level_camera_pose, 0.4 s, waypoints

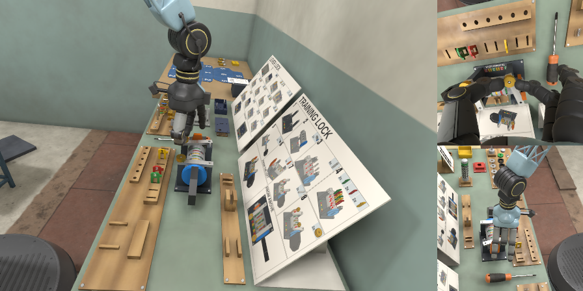R -54 388 620, 1 100 0, 18 0 98, 18, tips 0 -23 158, 30 100 173, 0 18 160, -30 101 174. Camera 487, 7 54 84, 99 -12 0
R486597405501600500518500598018t500500500i500500500m500500500r500500500

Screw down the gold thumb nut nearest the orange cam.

R486597405501600500539500592004t500514492i500496502m500478487r500496502
